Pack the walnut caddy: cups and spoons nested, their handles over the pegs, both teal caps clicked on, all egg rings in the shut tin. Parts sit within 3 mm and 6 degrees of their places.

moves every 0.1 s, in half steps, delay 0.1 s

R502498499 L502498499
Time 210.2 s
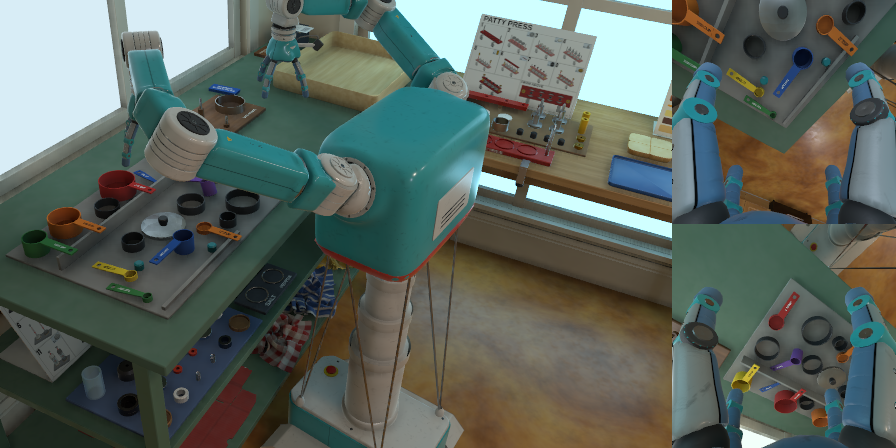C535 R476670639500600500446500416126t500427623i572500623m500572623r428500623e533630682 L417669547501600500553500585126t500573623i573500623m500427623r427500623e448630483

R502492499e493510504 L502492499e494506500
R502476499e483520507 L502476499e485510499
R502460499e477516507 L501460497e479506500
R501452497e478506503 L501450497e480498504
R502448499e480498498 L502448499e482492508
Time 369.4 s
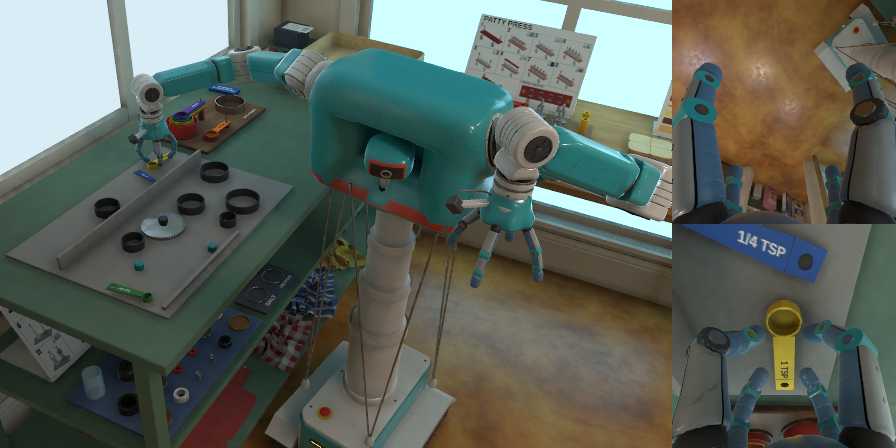C535 R388739654503600506463495593048t500469623i531500624m500531623r469500623e448678687 L576654453500600500415500553126t500573623i573500623m500427623r427500623e638631476

R501494504487500506500
R503494503487500506500
R503496503487498506500
R501496504489500506500
hold
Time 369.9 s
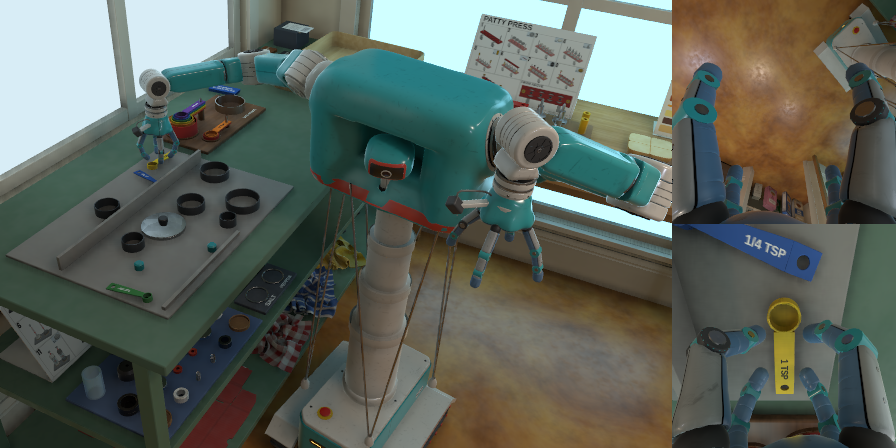C535 R388738655497600494462505592048t500469623i531500624m500531623r469500623e454680690 L576654453500600500415500553126t500573623i573500623m500427623r427500623e638631476

R500496500498500501500
hold
hold
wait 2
R500500500
hold
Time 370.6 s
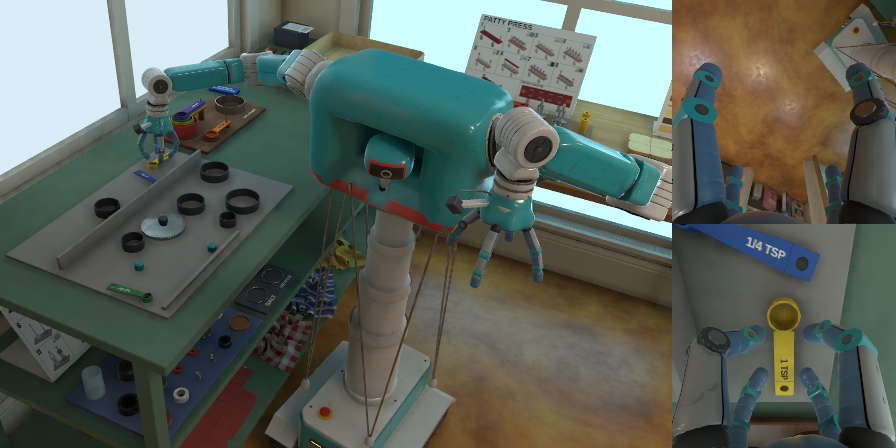C535 R388738655496600491462507592048t500469623i531500624m500531623r469500623e455681691 L576654453500600500415500553126t500573623i573500623m500427623r427500623e638631476

hold
R502498499
hold
hold
R500506500
R500512500
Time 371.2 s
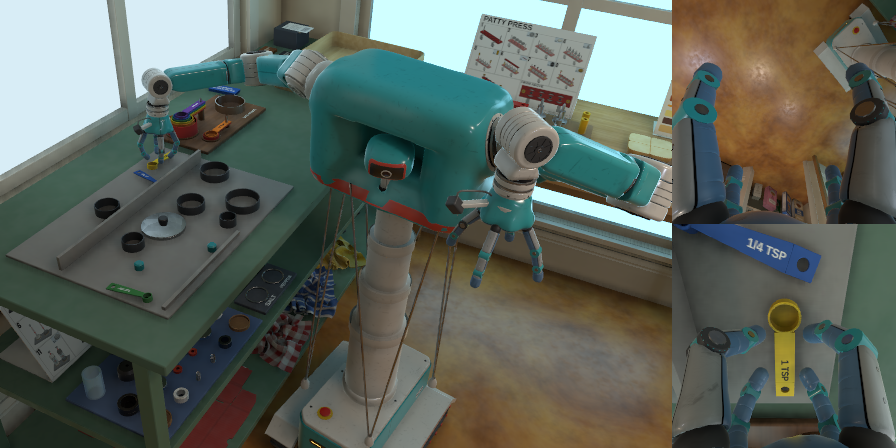C535 R388738655496600491462507592048t500469623i531500624m500531623r469500623e455681690 L576654453500600500415500553126t500573623i573500623m500427623r427500623e638631476

R500514500
R500512500
hold
hold
Rt500504500i495500500m500496500r504500500
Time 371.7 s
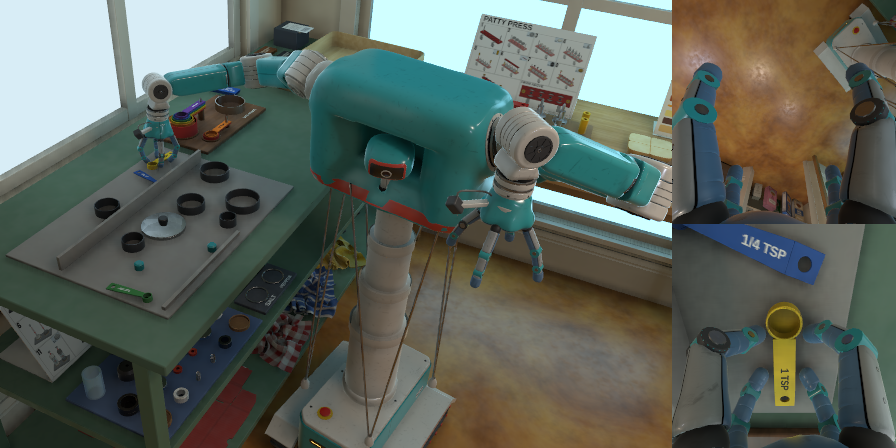C535 R388741654496600491462507592048t500469623i531500624m500530623r470500623e455683690 L576654453500600500415500553126t500573623i573500623m500427623r427500623e638631476

Rt500505500i494500500m500495500r505500500
Rt500505500i494500500m500495500r505500500
Rt500505500i494500499m500495500r505500500
Rt500505500i494500499m500495500r505500500
Rt500505500i494500500m500495500r505500500
Rt500505500i495500500m500495500r505500500
